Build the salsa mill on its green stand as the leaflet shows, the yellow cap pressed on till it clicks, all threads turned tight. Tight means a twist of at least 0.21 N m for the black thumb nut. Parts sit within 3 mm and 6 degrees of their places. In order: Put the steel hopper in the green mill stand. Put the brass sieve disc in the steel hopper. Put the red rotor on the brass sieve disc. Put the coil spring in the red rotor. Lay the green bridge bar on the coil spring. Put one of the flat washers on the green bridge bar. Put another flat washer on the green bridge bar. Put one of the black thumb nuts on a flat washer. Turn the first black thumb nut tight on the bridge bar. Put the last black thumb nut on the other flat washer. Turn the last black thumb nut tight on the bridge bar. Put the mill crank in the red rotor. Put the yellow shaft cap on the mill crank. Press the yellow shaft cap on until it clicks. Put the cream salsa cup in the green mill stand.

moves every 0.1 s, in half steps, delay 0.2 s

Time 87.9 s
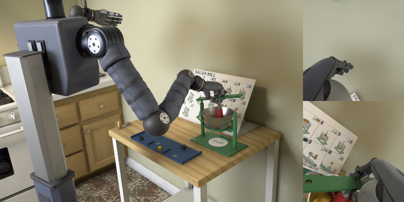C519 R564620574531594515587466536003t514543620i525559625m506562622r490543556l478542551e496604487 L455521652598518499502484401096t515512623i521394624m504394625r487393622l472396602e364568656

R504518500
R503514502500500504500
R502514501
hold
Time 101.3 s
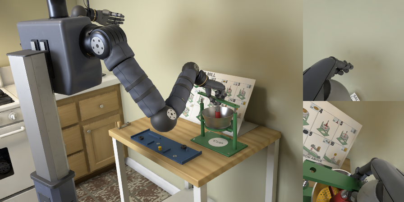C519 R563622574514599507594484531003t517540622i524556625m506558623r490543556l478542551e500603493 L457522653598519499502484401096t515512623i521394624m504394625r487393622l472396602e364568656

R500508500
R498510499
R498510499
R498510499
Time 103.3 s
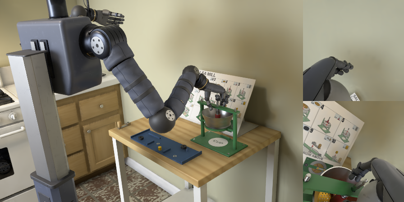C519 R563625573514599507594484531050t515515624i524576625m507584625r490541563l479539557e499604492 L457522653598519499502484401096t515512623i521394624m504394625r487393622l472396602e364568656

Rt500501500l500500501
Rr500500501l500500501
hold
hold
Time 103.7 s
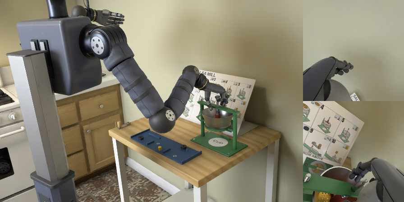C519 R563625573514599507594484531045t515517624i524576626m506577625r490540566l479539560e499604492 L457522653598519499502484401096t515512623i521394624m504394625r487393622l472396602e364568656

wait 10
R500490500
R500474500
R500458500
R500448500
R500448500
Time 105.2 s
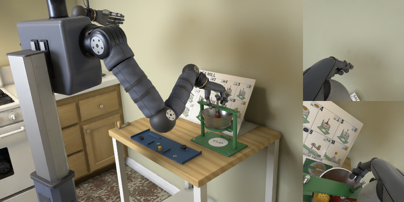C519 R563620573514599507594484531045t515517624i524576626m506577625r490540566l479539560e500603493 L457522653598519499502484401096t515512623i521394624m504394625r487393622l472396602e364568656

R498458499
R500470500
R500482500
R500492500
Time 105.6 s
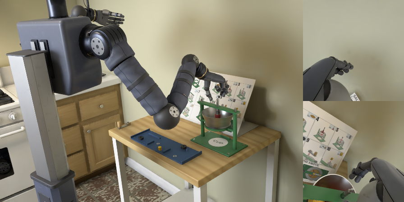C519 R563611573514599507594484530045t515517624i524576626m506577625r490540566l479539560e504601495 L457522653598519499502484401096t515512623i521394624m504394625r487393622l472396602e364568656

hold
hold
Rt500499500i499502500m500499500
Rt500493501i498509501m499489495
Rt500484501i496516501m499473479
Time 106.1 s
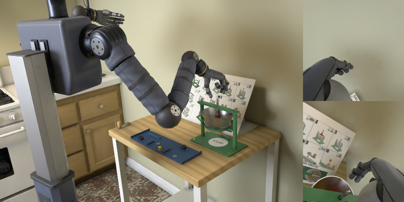C519 R563610573514599507594484531045t515517624i524577626m506577625r490540566l479539560e504601495 L457522653598519499502484401096t515512623i521394624m504394625r487393622l472396602e364568656

Rt500477500i495523499m499471463
Rt501481499i495521497m500479459
Rt500485498i495513498m500491474
Rm501498486
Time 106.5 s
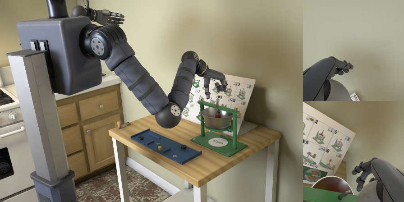C519 R563610573514599507594484531066t515493624i518603625m505545584r490540566l479539560e504601495 L457522653598519499502484401096t515512623i521394624m504394625r487393622l472396602e364568656

Rt500496499i498501500
Rm501500496
R493496496500498500500t500511501i499493501
R482492491500492500500t500513501i500487501m500500499
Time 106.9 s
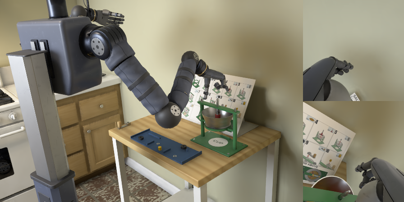C519 R563610573514599507594484531072t515488623i515605624m506544575r490540566l479539560e504601495 L457522653598519499502484401096t515512623i521394624m504394625r487393622l472396602e364568656

R470500484499488502500t500512501i500484497e493494465
R455516477498484503500t500509497i500487492
R442534472498480503500t501510491i501486483
R433548468497474505500t501513483i501489486
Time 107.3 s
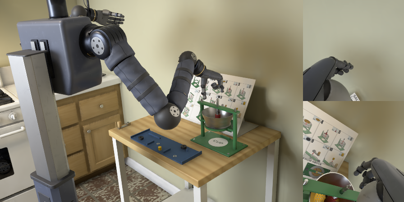C519 R557611570512599507591486538048t515502624i515587622m506544574r490540566l479539560e502600488 L457522653598519499502484401096t515512623i521394624m504394625r487393622l472396602e364568656

R428556465497472505500t500510485i501490491
R428562465497472505500t500511490i501490498
R431564467497472505500t501511496i501495499
R433566468497472505500t501510499i501495500
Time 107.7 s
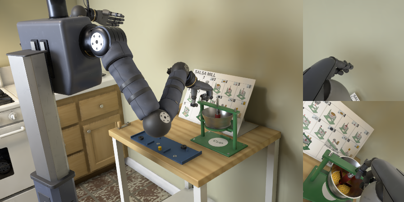C519 R540625562507600507580490559024t516518607i517571608m506544574r490540566l479539560e491599472 L457522653598519499502484401096t515512623i521394624m504394625r487393622l472396602e364568656

R435568469495472504500t500501499i500497499
R435570469495472504500t500497500i500498500
R436570470495472504500t500499500i500499500
R438572471495472504500t500503500
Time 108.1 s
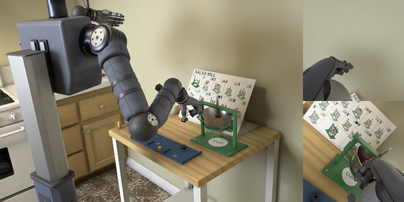C519 R525640555503600504566495575019t517522606i517568607m506544574r490540566l479539560e482594460 L457522653598519499502484401096t515512623i521394624m504394625r487393622l472396602e364568656

R446572474496474502500
R453570478496476502500t500503499i500496499m500500499l500500499
R462562481496478502500t501501500i500499500m501500500l500501500
R474554489496482502500t500502499i500497499m500500499
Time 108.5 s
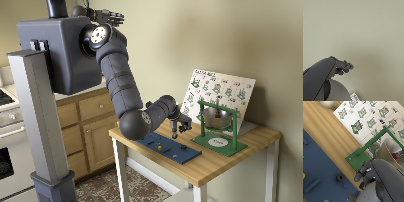C519 R513655550501600501551498586014t517526606i517566607m506544574r490540566l479539559e478589453 L457522653598519499502484401096t515512623i521394624m504394625r487393622l472396602e364568656

R485544493497488501500t501500501i500502501m500500501l500500501
R493530496i500502500
R498516499500498500500t500499501
R499506502
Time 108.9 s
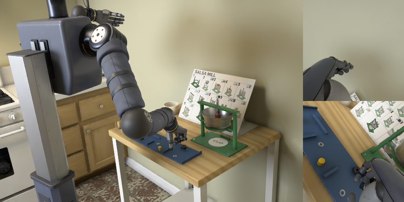C519 R510664548500600500544500590014t518526607i517567608m506543574r490540566l478539560e479589453 L457522653598519499502484401096t515512623i521394624m504394625r487393622l472396602e364568656

hold
hold
hold
R500518500
R500536500
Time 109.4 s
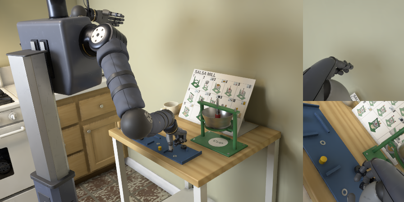C519 R510664548500600500544500590015t517526607i517568607m506543575r490540566l478539560e479589454 L457522653598519499502484401096t515512623i521394624m504394625r487393622l472396602e364568656

R500538500
R500534500
R501526498
R499518497
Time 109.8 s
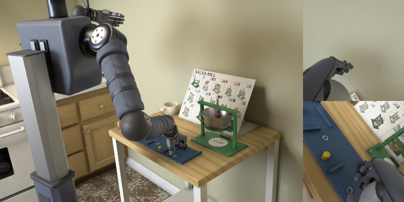C519 R510672548500600500544500590015t517526607i517568607m506543575r490540566l478539560e478592456 L457522653598519499502484401096t515512623i521394624m504394625r487393622l472396602e364568656

hold
R500502500
hold
hold
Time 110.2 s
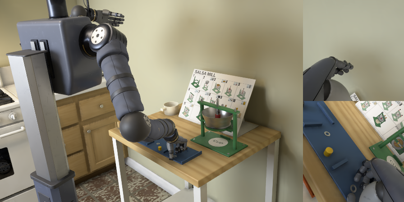C519 R510674548500600500544500590015t517526607i517568607m506543575r490540566l478539560e478593457 L457522653598519499502484401096t515512623i521394624m504394625r487393622l472396602e364568656

Rt500505500i500496501
hold
Ri500495501
Rt500502500i500495500
Ri500495500
Rt500501500i500495500
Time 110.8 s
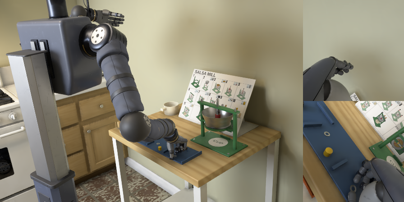C519 R510674548500600500544500590007t517531607i518563608m506543574r490540566l478539560e478593457 L457522653598519499502484401096t515512623i521394624m504394625r487393622l472396602e364568656

Rt500502500i500495500
Rt500503500i500495500
Rt500504500i500495500
Rt500501499i500498499m500500499l501500499
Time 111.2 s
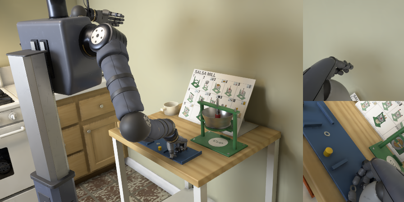C519 R510674548500600500544500590004t517532607i518558608m506543574r490540566l478539560e478593457 L457522653598519499502484401096t515512623i521394624m504394625r487393622l472396602e364568656

Rt501503498i501497498m500500497r500500497l501500497
hold
Rt501504498i501496498m500500497
Rm500500497r500500497l500500497
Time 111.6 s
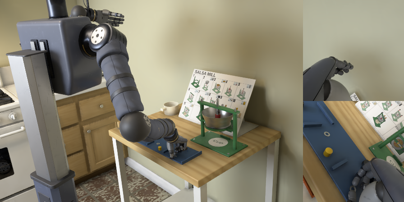C519 R510674548500600500544500590003t518532607i519558608m506544572r491540564l479539558e478593457 L457522653598519499502484401096t515512623i521394624m504394625r487393622l472396602e364568656

hold
Rt500504498m500500497
Rm500500497r499501498l500501499
R499492502
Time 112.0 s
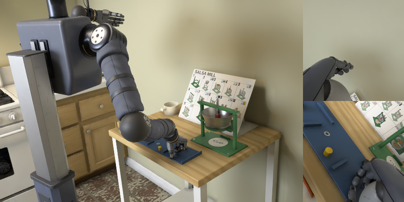C519 R510674548500600500544500590003t518533607i519558608m506544569r491540561l479539555e478593457 L457522653598519499502484401096t515512623i521394624m504394625r487393622l472396602e364568656

R502476504500502500500
R513452513500506500500
R522434525500510500500
R532424539500512500500
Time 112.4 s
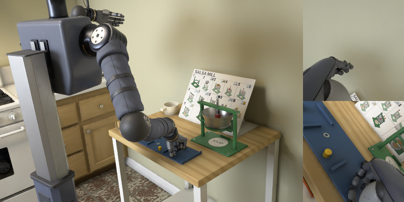C519 R511670549500600500545500589003t518533607i519558608m506544567r490541560l478540554e478592456 L457522653598519499502484401096t515512623i521394624m504394625r487393622l472396602e364568656

R542420547500512500500
R546422552500514500500
R547424553500514500500e545518544
R547426553500514500500
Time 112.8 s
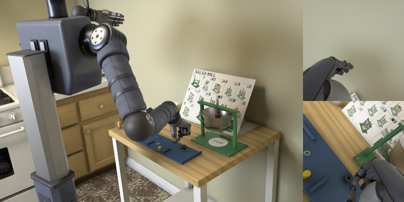C519 R519654557500600500553500585003t518533607i519558608m506544567r490541559l478540554e484595462 L457522653598519499502484401096t515512623i521394624m504394625r487393622l472396602e364568656

R546426554500514500500
R548428555500514500500
R550430557500514500500
R551432558500514500500
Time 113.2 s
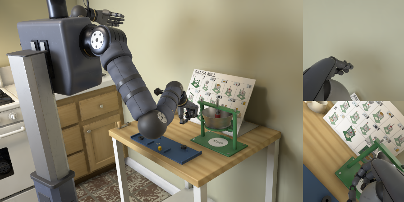C519 R530635571500600500563500578003t518533607i519558608m506544567r490541559l478540554e494599475 L457522653598519499502484401096t515512623i521394624m504394625r487393622l472396602e364568656

R550434559500514500500
R550442557500514500500
R544452551500512500500
R538464542500510500500
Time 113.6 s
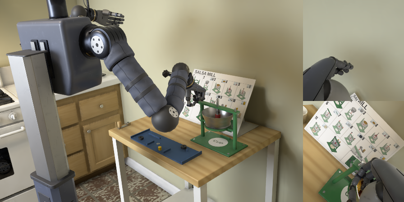C519 R542621583500600500571500571003t518533607i519558608m506544567r490541559l478540554e505600493 L457522653598519499503484401096t515512623i521394624m504394625r487393622l472396602e364568656

R530478535501506498500
R522498525501504498500
R514518516500504500500
R507528507
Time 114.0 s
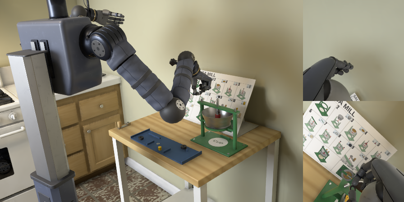C519 R548616591500600500574500567003t518533607i519558608m506544567r490541559l478540554e509599503 L457522653598519499502484401096t515512623i521394624m504394625r487393622l472396602e364568656

R502526501
R498516499
R498508499
R500502500
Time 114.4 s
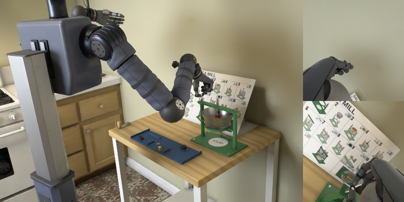C519 R549622592500600500575501566003t518533607i519558608m506544567r490541559l478540554e508600504 L457522653598519499502484401096t515512623i521394624m504394625r487393622l472396602e364568656

hold
hold
R503506499
R503512499
R503514499
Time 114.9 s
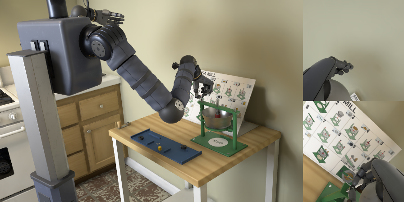C519 R550622592500600500575500566003t518533607i519558608m506544567r490541559l478540554e508600504 L457522653598519499502484401096t515512623i521394624m504394625r487393622l472396602e364568656

R500514500
R500518500
R500518500
hold
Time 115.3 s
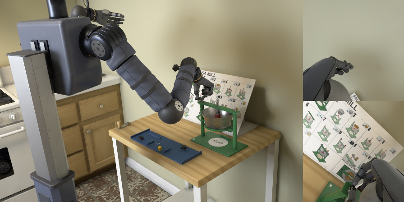C519 R550625592500600500575500566003t518533607i519558608m506544567r490541559l478540554e507601503 L457522653598519499502484401096t515512623i521394624m504394625r487393622l472396602e364568656

hold
R500502500
hold
Rt500503499i500497499l500500499
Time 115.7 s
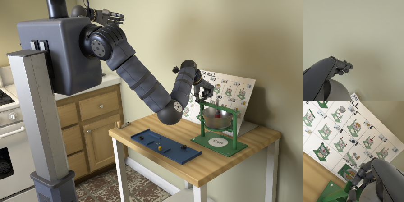C519 R550627592500600500575500566003t518533607i519558608m506544567r490541559l478540554e506601503 L457522653598519499502484401096t515512623i521394624m504394625r487393622l472396602e364568656

Rt500501500i500499500l500500499
Rt500499500i500501500l500500501
Rt500497501i500502500l500500501
Rt500496500i500504500
Rt500495500i499505500
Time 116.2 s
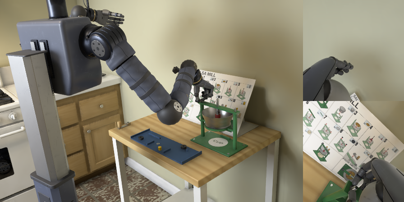C519 R550627592500600500575500566004t518532607i519558608m506544567r490541559l478540554e506601503 L457522653598519499502484401096t515512623i521394624m504394625r487393622l472396602e364568656

Rt500492501i499509500m500500503r500500502l501500502
Ri499509500m500500505r500499505l501499503
Rt499495500i499506500m500500506l501499504
Ri499500500r500499504
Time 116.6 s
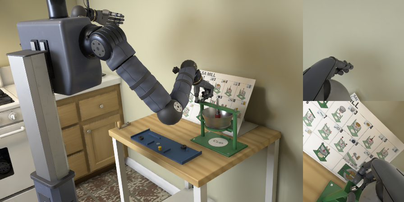C519 R550627592500600500575500566016t518525607i518568608m506543570r490540563l478539557e506601503 L457522653598519499502484401096t515512623i521394624m504394625r487393622l472396602e364568656

Rt500501499i500498500m500500503r500500502
Rt500504499l500500501
Rr500500501
hold
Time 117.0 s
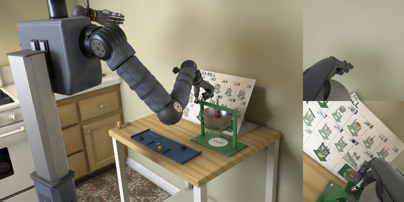C519 R550627592500600500575500566016t517525606i517567608m506543574r490540565l479539559e506601503 L457522653598519499502484401096t515512623i521394624m504394625r487393622l472396602e364568656

hold
R500478500t500499500i500501500
R498460499t500499500
R494458499
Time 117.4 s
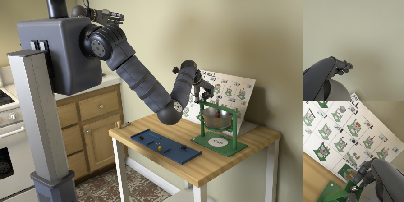C519 R550626592500600500575500566014t517527606i517567608m506543574r490540566l478539559e507601503 L457522653598519499502484401096t515512623i521394624m504394625r487393622l472396602e364568656

R483470497
R462490493500498500500
R442512488500496500500
R422532485500496500500
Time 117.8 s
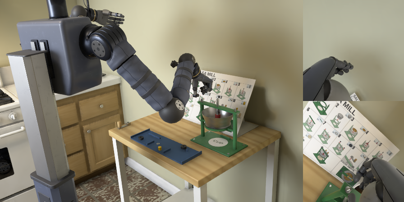C519 R544620591500600500575500566015t517526606i517568608m506543574r490540566l478539559e507600503 L457522653598519499502484401096t515512623i521394624m504394625r487393622l472396602e364568656

R410546482500496500500
R407554483500494500500
R409558484500494500500
R412562483500494500500
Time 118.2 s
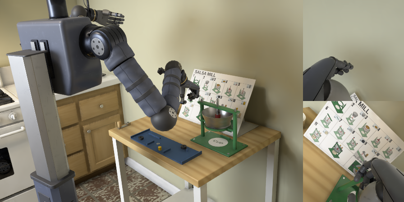C519 R525630587500600500572500569015t517526606i517568608m506543574r490540566l478539559e497605495 L457522653598519499502484401096t515512623i521394624m504394625r487393622l472396602e364568656

R414566483500494500500
R416568484499494502500
R419570483
R427570485500496500500
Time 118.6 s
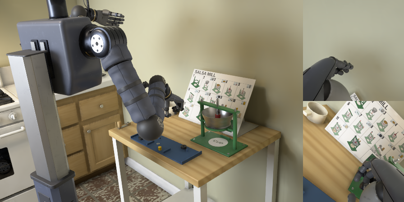C519 R508643584500600500569500572015t517526606i517568608m506543574r490540566l478539559e485609487 L457522653598519499502484401096t515512623i521394624m504394625r487393622l472396602e364568656

R436568489500494500500
R451562491e470500484
R468554494502498501500
R486542496
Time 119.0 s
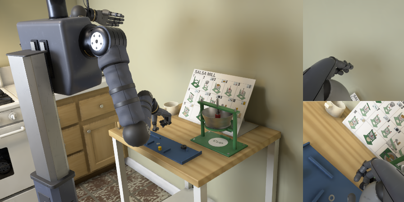C519 R494657582500600500567500574015t517526606i517568608m506543574r490540566l478539559e475610482 L457522653598519499502484401096t515512623i521394624m504394625r487393622l472396602e364568656

R495528497500498500500
R498514499
hold
hold
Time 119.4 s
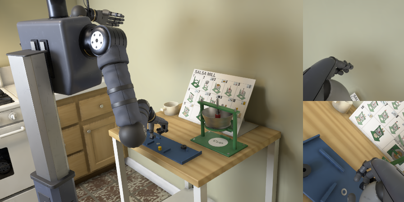C519 R492664581500600500566500575015t517526606i517568608m506543574r490540566l478539559e473610482 L457522653598519499502484401096t515512623i521394624m504394625r487393622l472396602e364568656

hold
R502516501
R502534501
R500538500
R500534500
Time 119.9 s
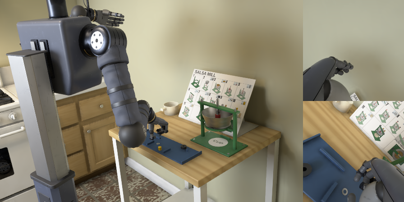C519 R492668581500600500566500575015t517526606i517568608m506543574r490540566l478539559e472610482 L457522653598519499502484401096t515512623i521394624m504394625r487393622l472396602e364568656

R500526500
R498516499
R498508499
hold
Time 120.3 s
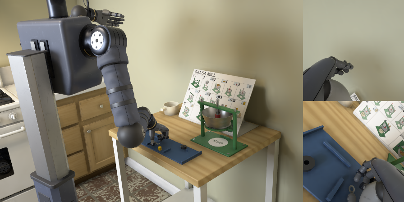C519 R492673581500600500566500575015t517526606i517568608m506543574r490540566l478539559e471611483 L457522653598519499502484401096t515512623i521394624m504394625r487393622l472396602e364568656

hold
Rt500504500i500496500
Ri500495500
Rt500504500
Rt500503500i500496500
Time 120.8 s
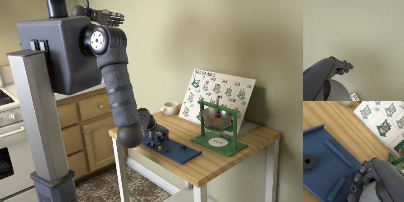C519 R492674581500600500566500575013t517527606i517566607m506543574r490540566l478539559e471611483 L457522653598519499502484401096t515512623i521394624m504394625r487393622l472396602e364568656

Ri500496500
Rt500502500i500496500
Rt500502500i500496500
Rt500503500i500496500
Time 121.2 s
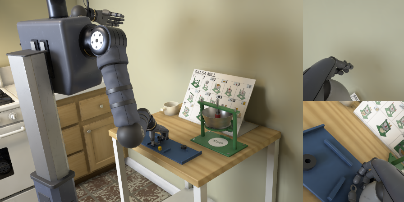C519 R492674581500600500566500575006t517532606i518561607m506543574r490540566l478539559e471611483 L457522653598519499502484401096t515512623i521394624m504394625r487393622l472396602e364568656

Rt500503500i500496500
Rt501499500i500499500
Rt501502498i501498498m500500498r500501498l501500499
R500502500m500500497r500500497l501500497
